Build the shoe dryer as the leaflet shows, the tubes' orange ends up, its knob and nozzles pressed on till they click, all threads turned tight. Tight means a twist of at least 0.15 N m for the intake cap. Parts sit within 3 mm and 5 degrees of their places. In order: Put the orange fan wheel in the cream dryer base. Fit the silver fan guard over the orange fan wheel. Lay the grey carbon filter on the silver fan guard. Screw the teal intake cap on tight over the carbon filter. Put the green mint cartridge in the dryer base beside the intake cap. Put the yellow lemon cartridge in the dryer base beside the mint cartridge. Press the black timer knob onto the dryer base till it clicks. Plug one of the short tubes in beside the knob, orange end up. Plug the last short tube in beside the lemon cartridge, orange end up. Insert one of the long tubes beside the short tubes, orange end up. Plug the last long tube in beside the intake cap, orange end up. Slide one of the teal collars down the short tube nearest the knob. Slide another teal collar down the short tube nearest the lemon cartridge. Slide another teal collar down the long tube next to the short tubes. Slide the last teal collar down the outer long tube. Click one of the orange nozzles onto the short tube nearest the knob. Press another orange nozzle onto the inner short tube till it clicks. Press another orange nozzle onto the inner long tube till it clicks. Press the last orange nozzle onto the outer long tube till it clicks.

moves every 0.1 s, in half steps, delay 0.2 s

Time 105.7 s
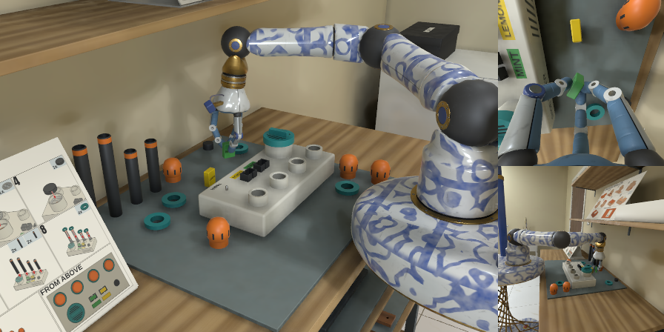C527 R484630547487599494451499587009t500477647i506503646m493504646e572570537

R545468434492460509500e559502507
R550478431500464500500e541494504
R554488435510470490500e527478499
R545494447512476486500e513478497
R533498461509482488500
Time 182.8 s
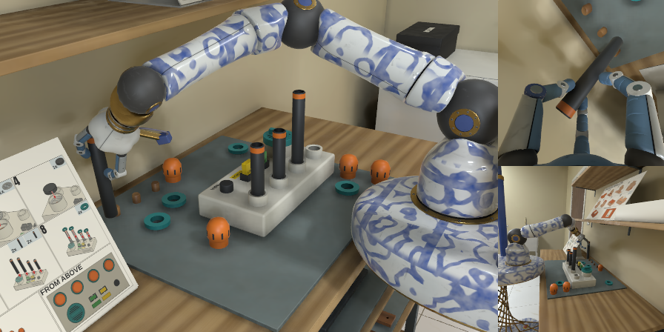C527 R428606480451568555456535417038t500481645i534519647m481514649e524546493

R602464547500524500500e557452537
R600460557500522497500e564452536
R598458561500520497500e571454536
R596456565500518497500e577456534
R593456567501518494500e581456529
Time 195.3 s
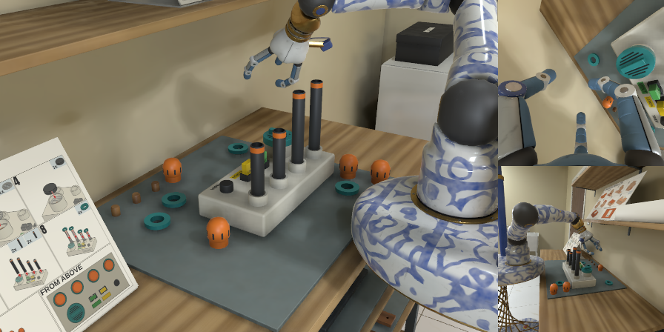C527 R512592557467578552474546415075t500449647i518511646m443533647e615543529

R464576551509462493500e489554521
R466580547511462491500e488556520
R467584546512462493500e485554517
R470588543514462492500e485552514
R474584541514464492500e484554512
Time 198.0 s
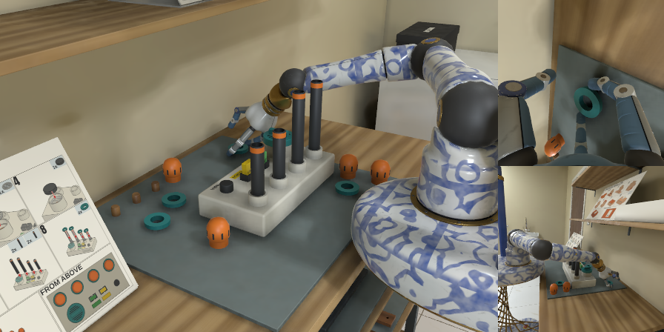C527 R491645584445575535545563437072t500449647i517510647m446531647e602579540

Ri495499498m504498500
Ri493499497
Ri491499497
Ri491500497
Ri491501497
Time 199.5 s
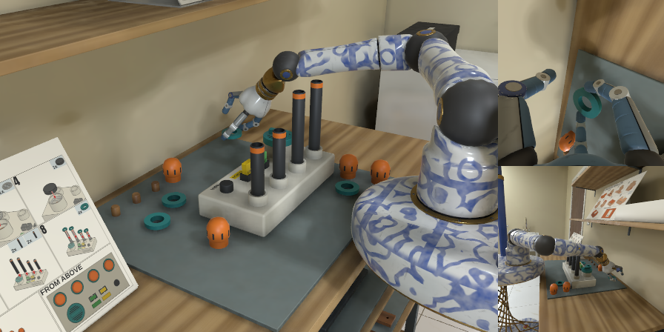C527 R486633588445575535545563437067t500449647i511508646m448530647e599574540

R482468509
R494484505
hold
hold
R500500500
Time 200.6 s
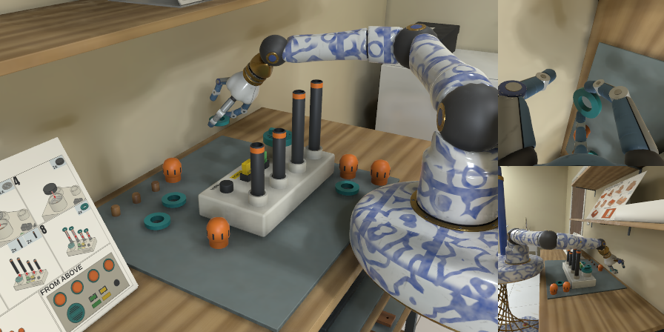C527 R478625583444575535545563437067t500449647i511508646m448530647e590570534

B486545500
B487544501
B488541501
B489535500
B491528500
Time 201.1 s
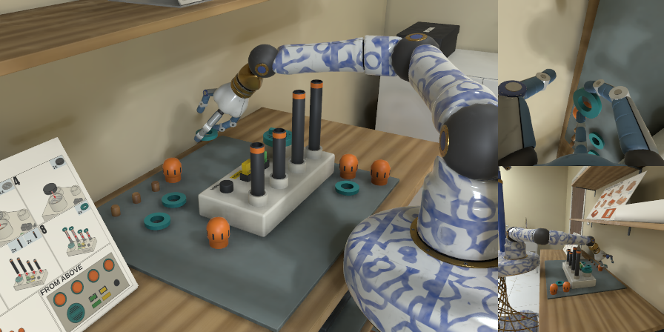C527 R471625558444575535545563437067t500449647i511508646m448530647e583570510

B494520500
B497510500
hold
hold
hold
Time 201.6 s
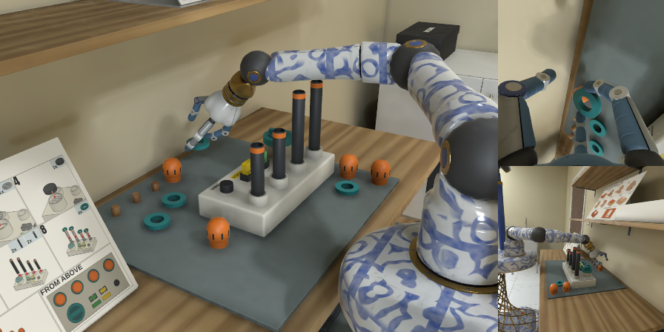C527 R468625547445575536545563437067t500449647i511508646m448530647e579570497

hold
R509488485500498500500
R520476470500496500500
R532462450500494500500
R541452435499492498500e560464489
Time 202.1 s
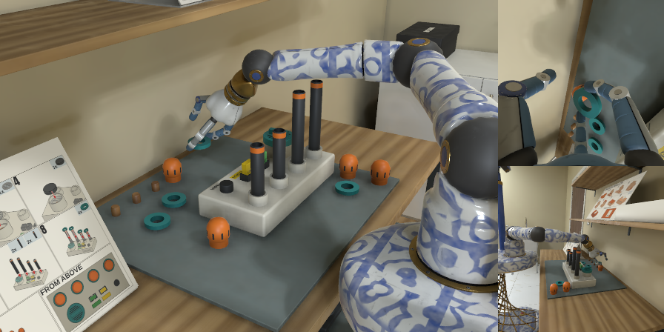C527 R469623545444575535546563437067t500449647i511508646m448530647e581569497

R548444425497488500500e569466484
R553442418497486500500e572462479
R552440414498486501500e572462475
R550440411498486501500e566464471
R550440411497486500500e564468468
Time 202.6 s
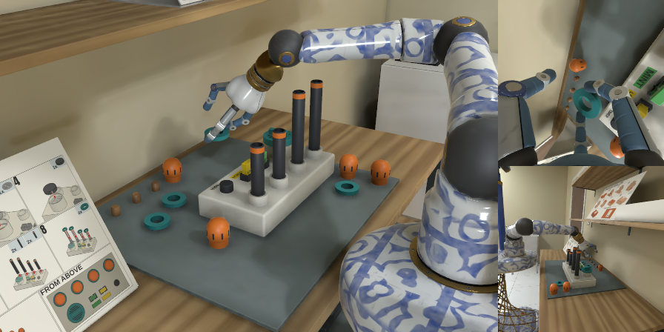C527 R482609525441575530551563442067t500449647i511508646m448530647e598559493

R550442408497486500500e563474467
R550450405498486501500e564482465
R554458403498484501500
R555474407497484500500
R552490414499486498500
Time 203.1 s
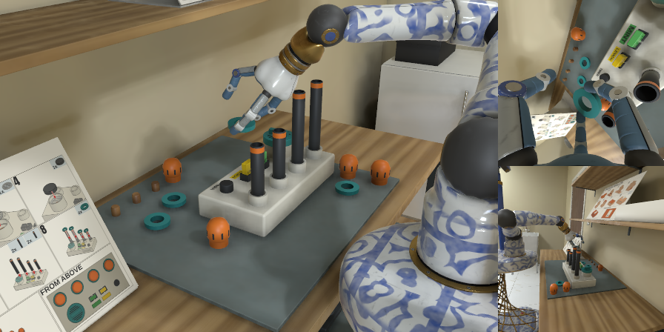C527 R496594500437574522557564449067t500449647i511508646m448530647e616550484

R543504431499488498500
R532514447499490498500e532518483
R518516471e518518494
R506514488499496498500
R500508497
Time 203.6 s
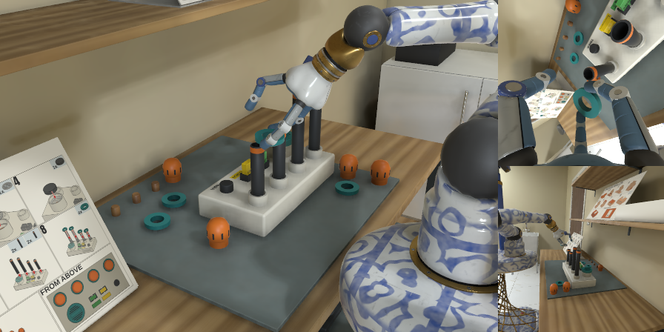C527 R508594481436575516563564455067t500449647i511508646m448530647e630550475

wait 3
R500500500
hold
hold
R492502516497500500500
R482504532
R478504540496500498500
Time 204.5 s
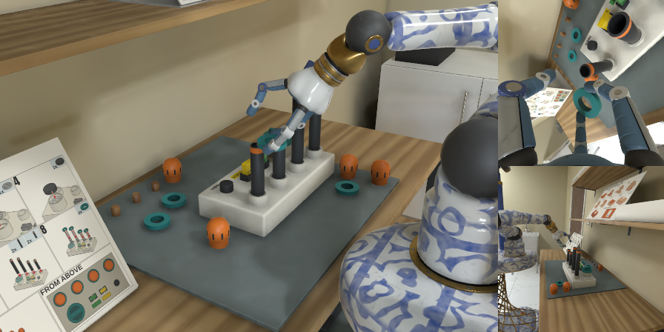C527 R509595480436575515564563456067t500449647i511508646m448530647e631552475

R479504542496500498500
R481504535496500498500
R484506528497502500500
R491512517
R496518508500500500500
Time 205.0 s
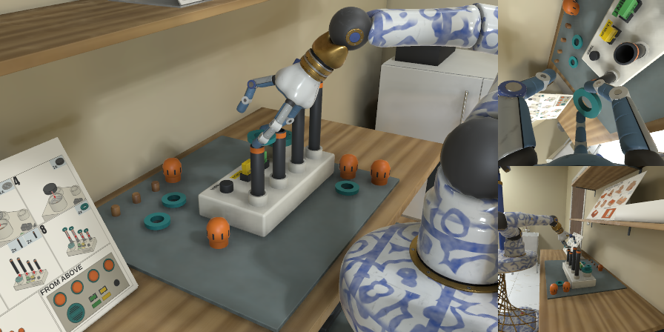C527 R503596490437577511565560453067t500449647i511508646m448530647e625553480

R500524503
R500524500
R499522498e501514504
R500522500500502500500
R503530500500508500500
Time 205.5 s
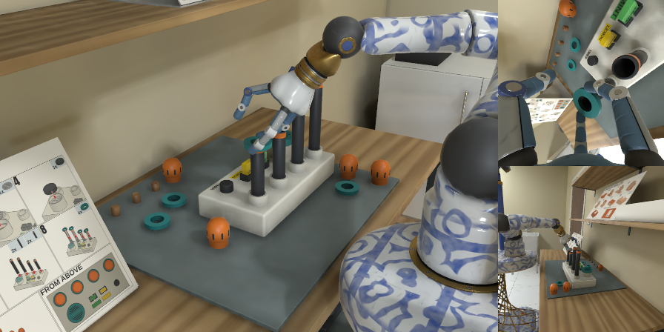C527 R502602492437577511565560453067t500449647i511508646m448530647e623555482

R504544499500514500500
R505562496500520500500e496508505
R506572498500526500500e491522512
R505564496500524500500e487530515
R505550496500518500500
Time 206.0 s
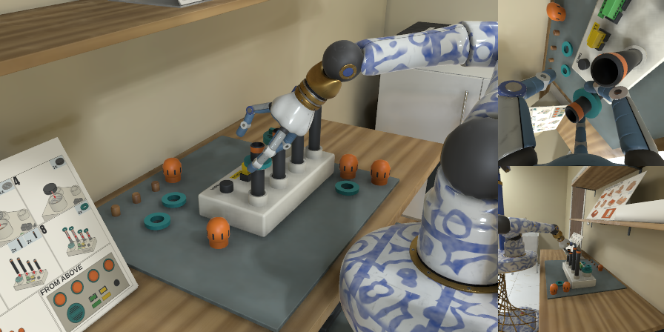C527 R503613492438577517560560446067t500449647i511508646m448530647e623558483

R503534498500512500500
R502520499500508500500
hold
hold
hold
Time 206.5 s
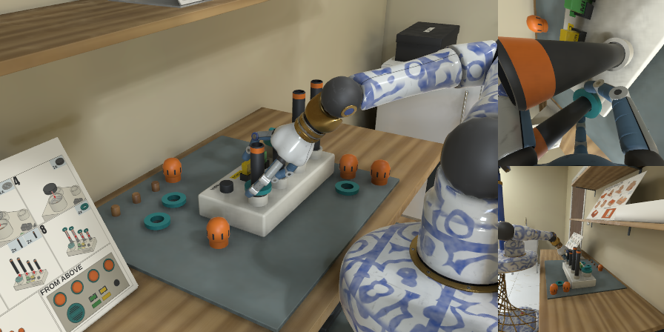C527 R504626492441577527550560437067t500449647i511508646m448530647e621565486

R500500500i504502500m495503500
Rm494503499
Rm493504499
Ri505502499m497502499
Ri504502500m501500500
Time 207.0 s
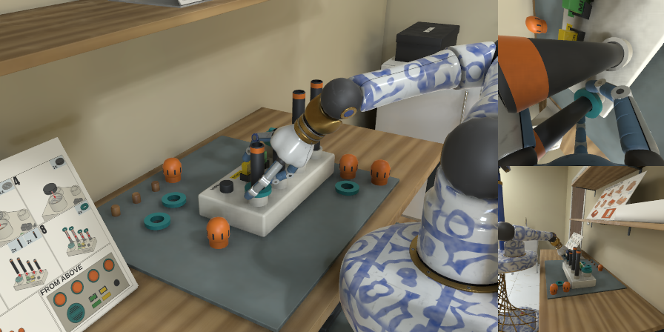C527 R504626492442577527550560437072t500449647i514510646m443532647e620565486

Ri503501501
hold
Ri501499501
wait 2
R511490494
R520478490502502499500
R520458490502506496500
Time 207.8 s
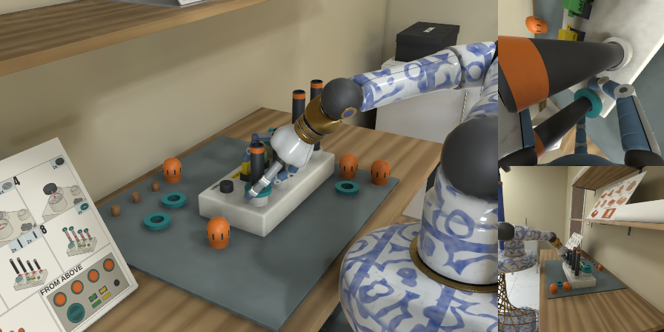C527 R504626492442577527550560437075t500449647i518510647m443533647e620565486

R513436490502510496500e501446484
R507412489505514494500e491432485
R505398491507518492500e481418479
R494402495508520494500e468418482
R480414503506524495500
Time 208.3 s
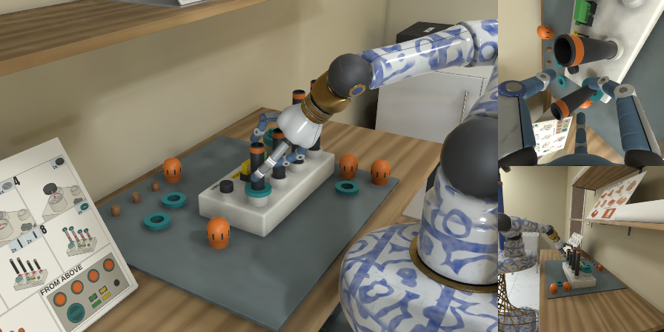C527 R508611490446578533547560435075t500449647i518510647m443533647e622553481

R461438512502528496500
R446462519500534497500
R431486528499540498500
R420504534498542501500e373472512
R420520534497542502500e374494514
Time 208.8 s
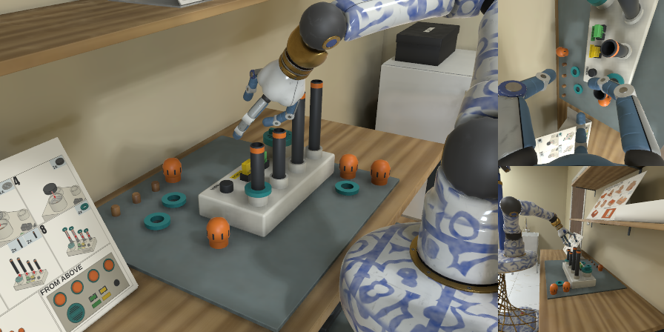C527 R501592491461579548532560427075t500449647i518510647m443533647e605532479

R423534534498544504500e373508512
R426548532500544503500e375524511
R430560527500544503500e377540507
R438574521500546503500e381554504
R445584517501548502500e385566498
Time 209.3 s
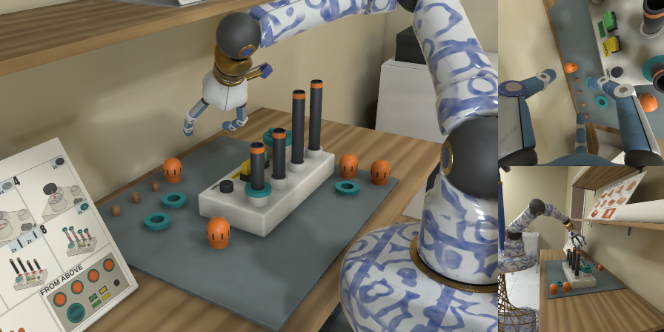C527 R480598501482580558499558419075t500449647i518510647m443533647e570531482

R453594514503546500500e393574492
R460600511503544500500e401580486
R466600509504542499500e407582478
R472594509506538498500e418580473
R481576508509530498500e436570473
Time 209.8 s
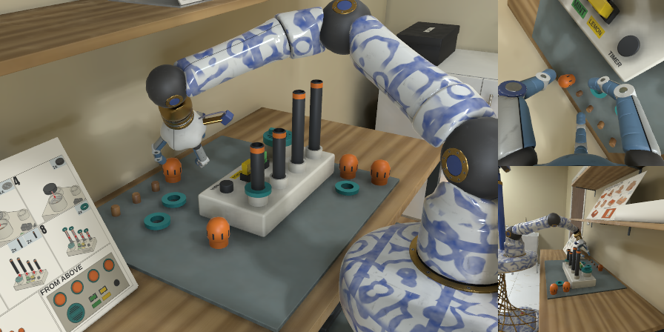C527 R466621505508579560463559428075t500449647i518510647m443533647e539549481

R488558507507522499500
R494540505506514501500
R498522504506508501500
R500510503
hold
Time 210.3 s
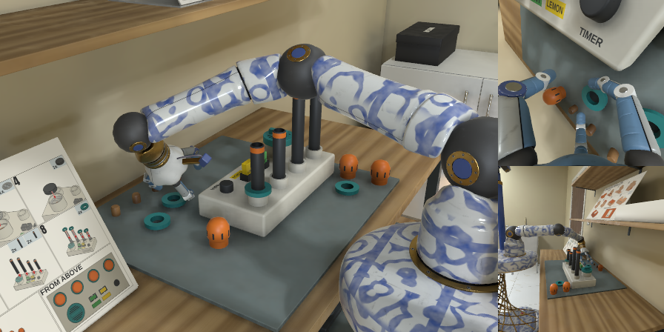C527 R461639507525576560446563444075t500449647i518510647m443533647e523566474

hold
hold
hold
R500512500
R500522500498500501500
R499522498
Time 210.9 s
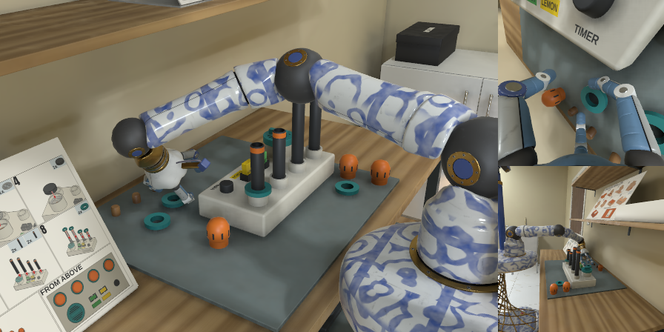C527 R461640508526575561445563445075t500449647i518510647m443533647e522567473

R500516500
R500510500
hold
hold
Rm501501500
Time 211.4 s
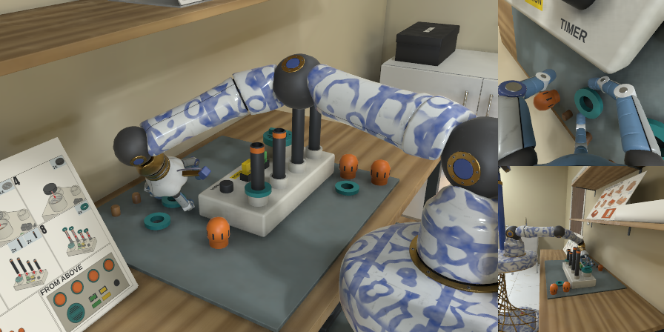C527 R461645508526575561445563445075t500449647i518510647m443532647e522569473

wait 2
Ri495497500m509496501
Rm510495501
hold
Rm505497500
Ri497500499
Ri495500498
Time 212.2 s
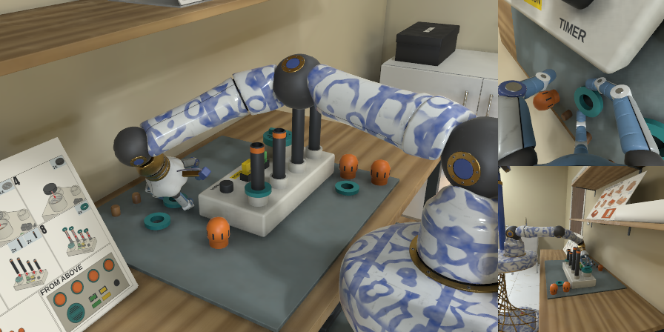C527 R461645508525575561445563445067t500449647i515508647m450529647e522569473

Ri494500497
Ri492500497
hold
Ri493502498
hold
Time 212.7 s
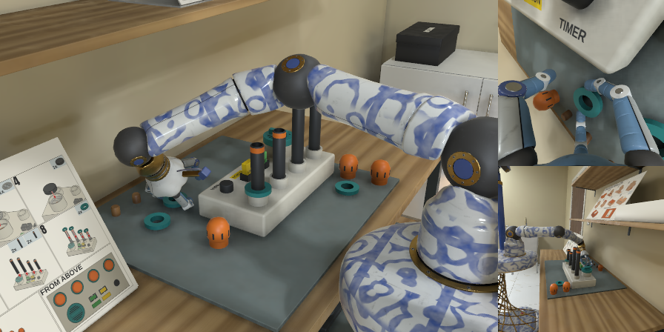C527 R461645508525575561445563445066t500449647i513507646m450528647e522569473

hold
R502486499500498500500
R503470500500492500500
R508454504499482498500e530464520
R515440506498472497500e548450529
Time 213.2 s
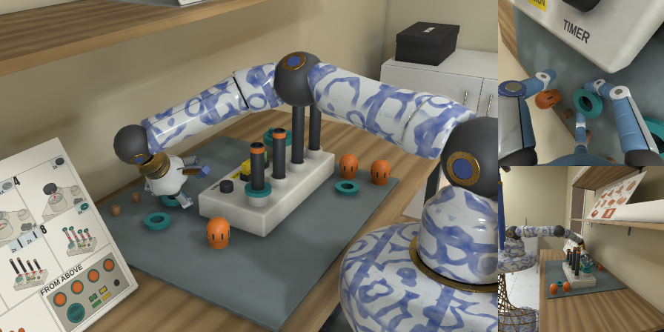C527 R461643507524575561446563444066t500449647i511508646m448529647e522568473

R529434511495464496500e567434534
R541432511495458496500e585426535
R551432511492454496500e604426533
R557434509492452496500e612430527
R559436505493452498500e618436518
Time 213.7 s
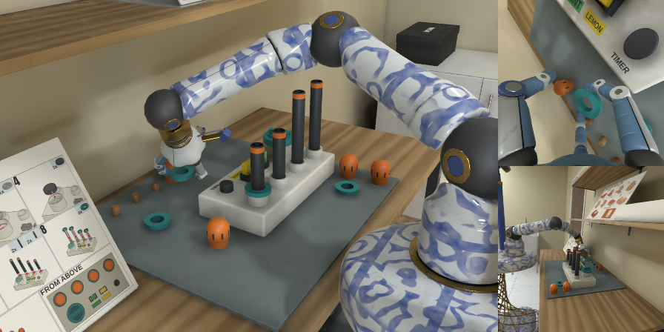C527 R468626510506577564469562428066t500449647i511508646m448529647e538553481

R560434502493452498500e622440507
R558436496494454499500e622450497
R557438491497454502500e625458489
R560440489498456504500e626468483
R560444486498460504500e622480478
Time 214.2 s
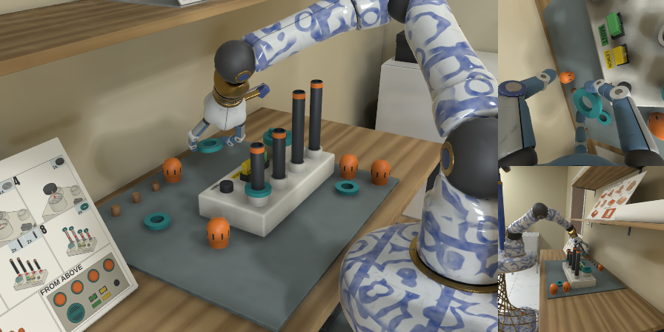C527 R483609510479580556506558419066t500449647i511508646m448529647e570535485

R563450484500462503500e620492472
R568456480501464504500e622506468
R576460474501466507500e629520464
R581468470501468507500e628534459
R576480471502472506500e617546458
